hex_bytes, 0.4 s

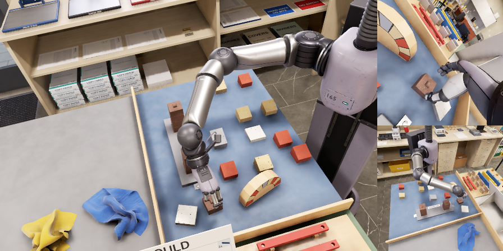R -10 799 457, 0 100 1, 38 1 -92, 59, tips 13 4 105, 19 75 106, 5 75 105, -9 34 56. Base. Camera 868, -7 73 68, 100 10 0

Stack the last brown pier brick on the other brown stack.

8018069387DB7F07FF437800800800800800800800800800800800800800800800
